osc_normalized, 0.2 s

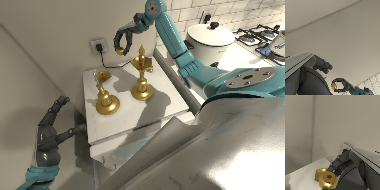R 541 -314 247, -4 50 -87, 100 7 -1, 33, tips 14 22 124, 24 70 125, 6 69 125. L 347 -6 278, 0 -94 35, -100 0 0, 96, tips 15 12 123, 21 -106 124, 4 -106 125. Base. Head -43 53. Camera 104 -50 562, 44 -40 -80, -68 -74 0

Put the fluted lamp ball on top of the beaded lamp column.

[-0.066, 0.255, 0.091, -0.003, -0.001, 0.026, 0.63, 0.000, 0.000, 0.000, 0.000, 0.000, 0.000, 0.000, 0.000, 0.000, 0.000, 0.000, 0.000, 0.000, 0.000, 0.000, -1.00, 0.000, 0.000, 0.000, 0.000, 0.000, 0.000, 0.000, 0.000, 0.000, 0.000, 0.000, 0.000, 0.000, 0.000]
